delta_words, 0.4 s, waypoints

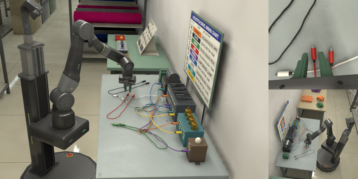R -4 877 1811, 6 96 28, 98 0 -21, 22. Base. Camera 921, 2 43 90, 100 -5 0

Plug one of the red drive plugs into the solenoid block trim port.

R down 27 away 1 tipnear 1 cw 1 B500500500
